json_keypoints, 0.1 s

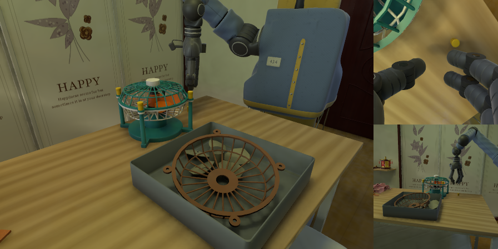R 545 -256 139, -5 -6 -100, -86 -51 7, 25, tips 0 -25 177, 15 23 178, -15 22 178. Base. Camera 1295 236 384, -75 -51 -43, -56 83 -1
{"arm": {"points": [550.8, -249.0, 259.1, 564.5, -245.0, 137.9, 526.1, -267.8, 141.0], "thumb": [0.0, -24.6, 176.6], "index": [15.2, 23.3, 178.0], "middle": [-15.2, 22.1, 177.6]}, "base": [0.0, 0.0, 0.000]}

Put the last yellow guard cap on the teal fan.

{"arm": {"points": [524.1, -265.9, 218.4, 537.2, -261.1, 97.1, 501.8, -288.4, 100.5], "thumb": [0.0, -24.5, 176.7], "index": [15.2, 23.9, 177.8], "middle": [-15.2, 21.7, 177.6]}}
